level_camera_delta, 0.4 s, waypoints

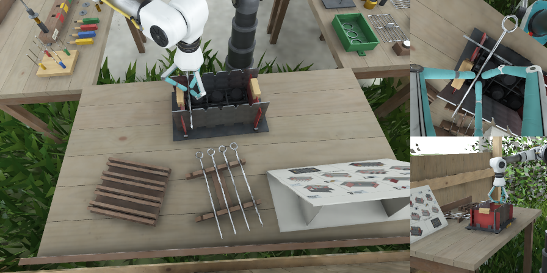R -78 584 463, -9 100 -1, 99 9 9, 16, tips 0 -15 168, 12 7 167, -12 7 168. Base. Camera 697, -4 89 45, 100 4 0

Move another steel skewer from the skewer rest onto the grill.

R505448480501499499501t500500500i501500500m500500500 B500500500
